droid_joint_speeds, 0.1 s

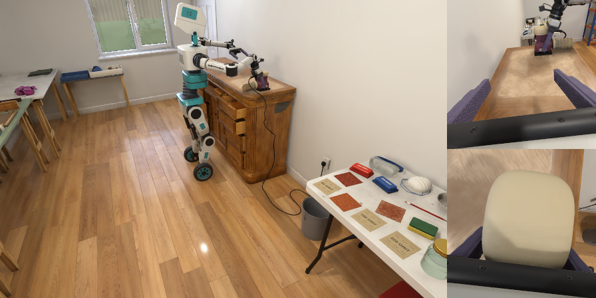R joints 77 66 -73 104 -106 78 36, 536 -353 977, 37 1 -93, 2 -100 0, 98. L joints 103 48 -115 69 -1 61 -93, 595 152 1123, 16 -94 -31, -99 -17 -1, 128. Torso joints 386. Base. Camera -571 -2288 1669, 30 80 -52, 93 -37 -4

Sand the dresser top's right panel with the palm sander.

[-0.05, 0.21, 0.02, 0.30, 0.01, -0.01, 0.10, 0.31, 0.00, 0.00, 0.00, 0.00, 0.00, 0.00, 0.00, 0.00, 0.000, 0.000, 0.000, 0.00]
